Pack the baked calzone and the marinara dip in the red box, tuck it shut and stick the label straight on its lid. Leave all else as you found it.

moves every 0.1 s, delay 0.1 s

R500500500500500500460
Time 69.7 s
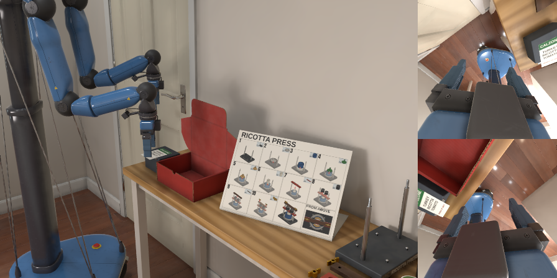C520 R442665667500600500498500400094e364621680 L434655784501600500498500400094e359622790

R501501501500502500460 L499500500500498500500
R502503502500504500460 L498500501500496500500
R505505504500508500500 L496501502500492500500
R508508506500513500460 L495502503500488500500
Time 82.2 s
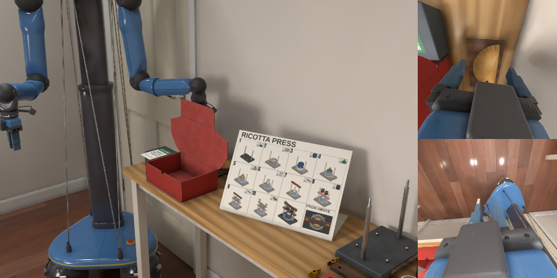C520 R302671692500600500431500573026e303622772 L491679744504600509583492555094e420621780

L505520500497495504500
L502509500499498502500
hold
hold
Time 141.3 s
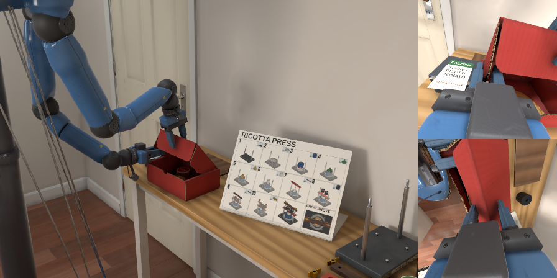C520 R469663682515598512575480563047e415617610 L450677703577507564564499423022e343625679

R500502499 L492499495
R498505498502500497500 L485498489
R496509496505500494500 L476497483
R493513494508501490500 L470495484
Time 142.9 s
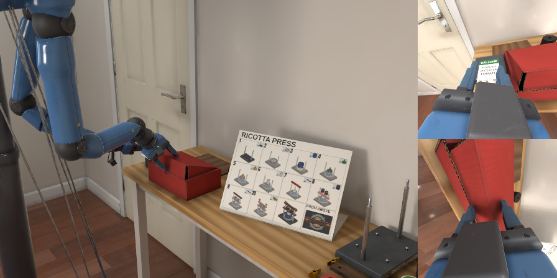C520 R461680675548578539560438549066e395625582 L433672712571525565554539425045e321620681

R494501496490500513500 L500498500506507515500
R494502496490500513500 L500499499506508515500
R494505495490500512500 L500498498505508515500
R494509495492500511500 L499498498505508515500
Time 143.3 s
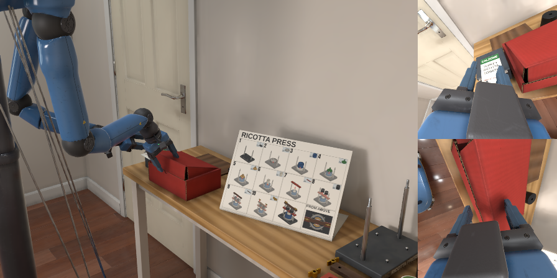C520 R459681674533591527570457557074e399624588 L433672712571537560535555424045e318619679

R495512496494500509500 L498498498505509515500
R497514497496500505500 L498498498505509515500
R498515498498500502500 L498497498506509514500
R499514498499500501500 L497497499506509514500
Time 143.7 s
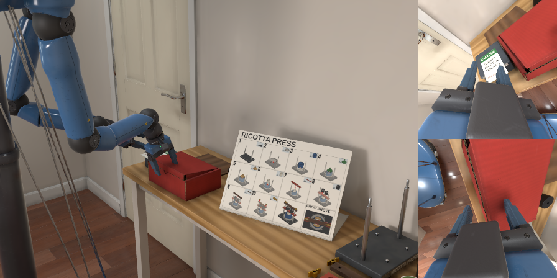C520 R457687672523595519574470560074e402624593 L432670711568550553508567426045e316618676

R499512499 L497498499505509514500
R500509500 L497498499504510514500
R500506500 L497497499504510514500
R500503500 L497497500505510515500
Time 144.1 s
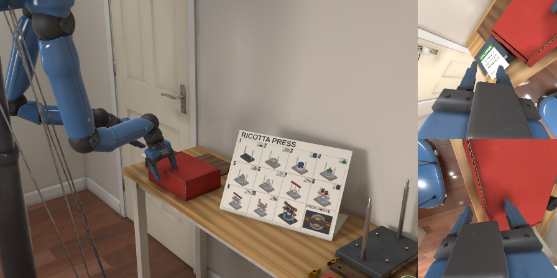C520 R457690672523595519574470560074e402624593 L431670711564560548486571431045e315618674

L498498500505510515500
R500503500 L498497500504510514500
L497497501504510514500
L496498501504510514500
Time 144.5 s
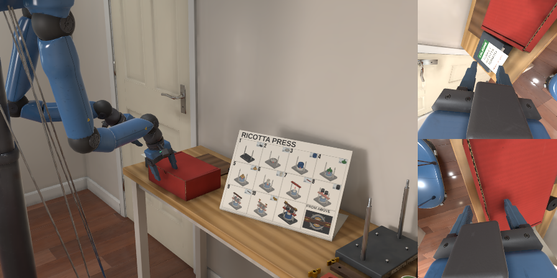C520 R457690672524595519574469560074e402624593 L430668710557570543460569440045e318619673

L497497502503510513500
L497497502503508510500
L498498502502505507500
L499500501501503505500
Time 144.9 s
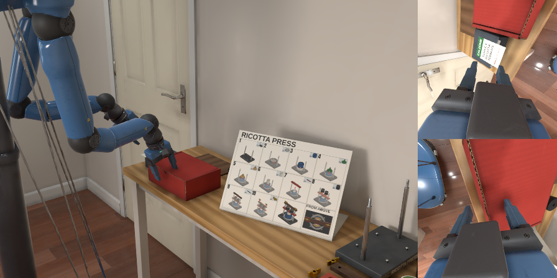C520 R457690672524595519574469560074e402624593 L428667711550577539442563449045e321620672

hold
hold
hold
hold
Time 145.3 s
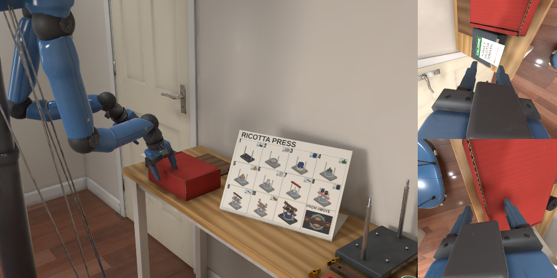C520 R457690672524595519574469560074e402624593 L428667711548579539439562451045e322620672

L501500501
L502500501
hold
hold
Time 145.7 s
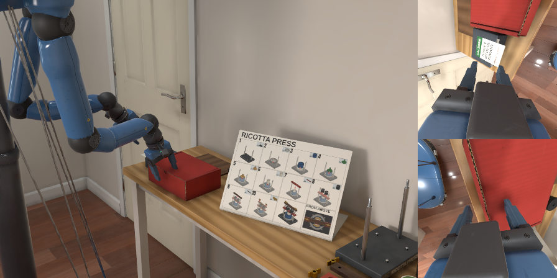C520 R457690672524595519574469560074e402624593 L428667711548579539439562451045e322621672

hold
hold
hold
hold
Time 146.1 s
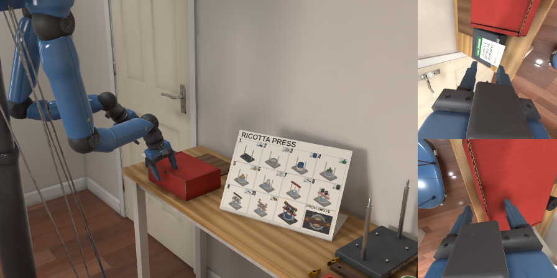C520 R457690672524595519574469560074e402624593 L428667711548579539439562451045e322621672

hold
hold
hold
hold
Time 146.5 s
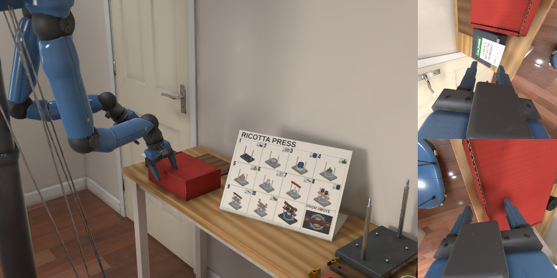C520 R457690672524595519574469560074e402624593 L428667711548579539439562451045e322621672

hold
hold
hold
R500499500 L500507500
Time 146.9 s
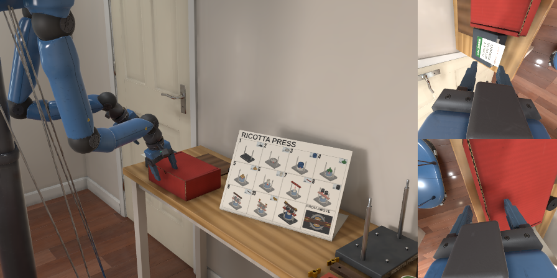C520 R457690672524595519574469560074e402624593 L428667711548579539439562451045e322621672

R500493500 L500515500
R501482499 L502524502
R503472498 L505530504
R509466493 L508531506
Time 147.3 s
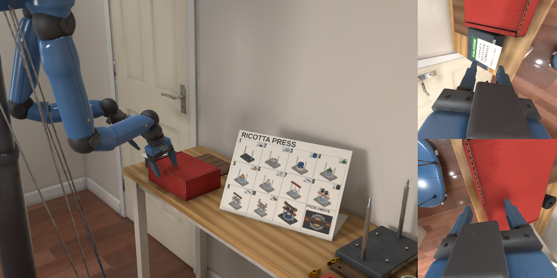C520 R457685672523595519574470561074e402624593 L429675712548579539439561450045e323621672

R515463487 L511528508
R522464481 L512523509
R528466477 L511519508
R530466476 L508513506
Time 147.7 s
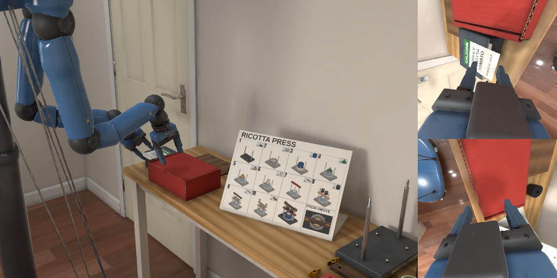C520 R465669665523595519574470561074e403624591 L434687716548579539439562450045e330623672

R530465476 L504507504
R528466476 L501501502
R525470478 L500496500
R520477483 L500492500
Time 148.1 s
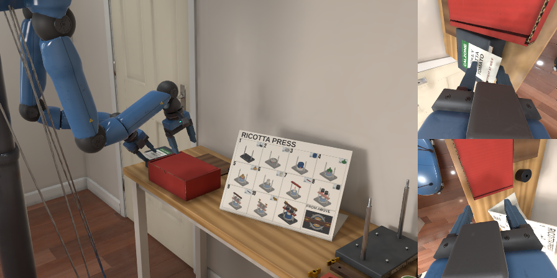C520 R478654655523596519574470561074e408623592 L435690717548579539439562451045e333623673

R513485489 L500490500
R506493495 L500491500
L500494500
L500496500
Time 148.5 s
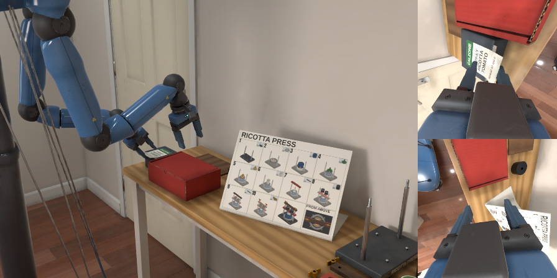C520 R483649650523596519574470561074e411622593 L435686717548579539439562451045e332623673

hold
hold
L500500500500500500460
L500500500500500500460
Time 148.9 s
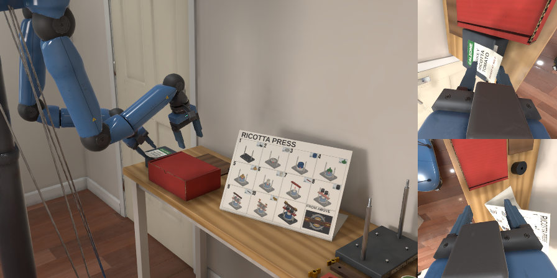C520 R483649651523596519574470561074e411622593 L435685717548579539439562451045e332623673

L500500500500500500460
hold
hold
L500500500500500500470
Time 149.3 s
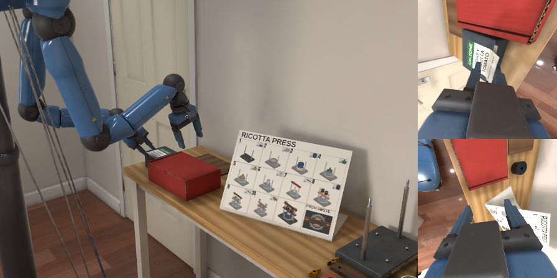C520 R483649651523596519574470561074e411622593 L435685717548579539439561451023e332623673

hold
hold
hold
hold
